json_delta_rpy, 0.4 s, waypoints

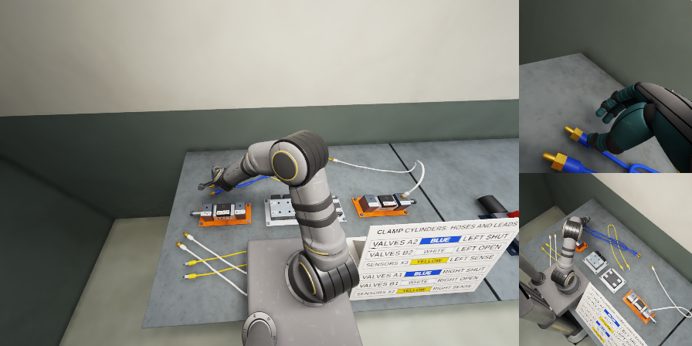R 451 327 901, 6 28 -96, 99 13 10, 24, tips 13 21 105, 20 57 105, 6 57 105. Base. Camera 12 155 1543, 59 -3 -81, -6 -100 0

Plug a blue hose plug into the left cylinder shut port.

{"arm": {"position": {"x": 0.7, "y": 6.9, "z": -41.1}, "rotation": {"roll": 0.0, "pitch": 0.0, "yaw": 1.7}, "grip": 0.31, "thumb": {"thumb_x": 0.0, "thumb_y": -0.3, "thumb_z": 0.3}, "index": {"index_x": 0.1, "index_y": 0.6, "index_z": 0.8}, "middle": {"middle_x": 0.0, "middle_y": -0.1, "middle_z": 0.0}}, "base": {"forward": -0.1, "left": -0.1, "turn_left": 0.0}}
